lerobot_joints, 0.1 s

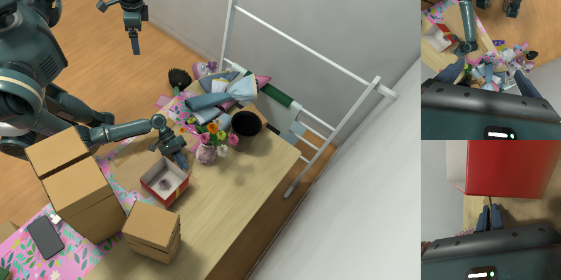R joints 19 -7 -12 71 121 75 138, 559 -265 30, 46 -72 -52, -66 11 -74, 7. L joints 129 11 -98 79 -53 97 -112, 416 -4 463, 0 0 -100, 0 100 0, 110. Torso joints 356. Camera 521 -829 1197, 11 50 -86, 99 -9 8
{"right_j1.pos": 19.5, "right_j2.pos": -7.1, "right_j3.pos": -11.9, "right_j4.pos": 71.5, "right_j5.pos": 120.6, "right_j6.pos": 74.7, "right_j7.pos": 138.4, "right_grip.pos": 6, "left_j1.pos": 128.7, "left_j2.pos": 10.5, "left_j3.pos": -97.6, "left_j4.pos": 79.1, "left_j5.pos": -52.6, "left_j6.pos": 97.1, "left_j7.pos": -111.6, "left_grip.pos": 100, "t1.pos": 355.8}

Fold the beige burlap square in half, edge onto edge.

{"right_j1.pos": 20.1, "right_j2.pos": -7.2, "right_j3.pos": -11.6, "right_j4.pos": 71.7, "right_j5.pos": 120.8, "right_j6.pos": 75.0, "right_j7.pos": 137.6, "right_grip.pos": 18, "left_j1.pos": 128.7, "left_j2.pos": 10.5, "left_j3.pos": -97.6, "left_j4.pos": 79.1, "left_j5.pos": -52.6, "left_j6.pos": 97.1, "left_j7.pos": -111.6, "left_grip.pos": 100, "t1.pos": 355.8}
